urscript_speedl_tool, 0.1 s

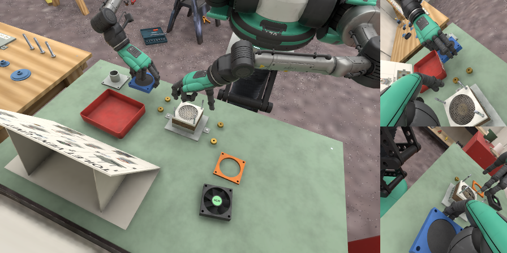R -135 517 595, 1 100 -1, 92 -1 -39, 79, tips 15 1 125, 24 95 125, 6 95 125, -10 43 56, -22 42 51. L 44 466 449, 0 100 -1, 92 0 -39, 96, tips 15 12 123, 24 -106 124, 7 -106 125, -10 -40 66, -21 -39 59. Camera 1421, 5 80 60, 100 -7 0

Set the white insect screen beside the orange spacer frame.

speedl(in_tool([0.012, -0.042, 0.127, 0.00, 0.00, 0.00]), a=5) # right
rq_move(86) # right
set_thumb([0.013, -0.005, 0.001]) # right
set_index([0.000, 0.000, 0.000]) # right
set_middle([0.000, 0.000, 0.000]) # right
set_ring([0.000, 0.000, 0.000]) # right
set_little([0.000, 0.000, 0.000]) # right
speedl(in_tool([0.031, -0.050, -0.001, 0.00, 0.00, 0.00]), a=5) # left
rq_move(0) # left
set_thumb([0.000, 0.000, 0.000]) # left
set_index([0.000, 0.000, 0.000]) # left
set_middle([0.000, 0.000, 0.000]) # left
set_ring([0.000, 0.000, 0.000]) # left
set_little([0.000, 0.000, 0.000]) # left
